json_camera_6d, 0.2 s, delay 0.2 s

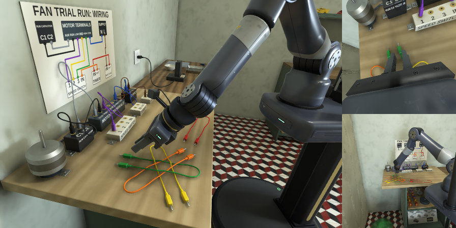R -95 90 561, -72 56 42, 19 -43 88, 19. Base. Camera 388, 6 -89 -44
{"arm": {"position": [-0.095, 0.090, 0.561], "rotation": [-0.670, -0.714, -0.201, 0.189, -0.426, 0.885], "gripper": 0.019}, "base": [0.000, 0.000, 0.000]}

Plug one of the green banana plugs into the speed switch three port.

{"arm": {"position": [-0.122, 0.116, 0.580], "rotation": [-0.716, -0.669, -0.199, 0.157, -0.433, 0.888], "gripper": 0.019}, "base": [0.000, 0.000, 0.000]}
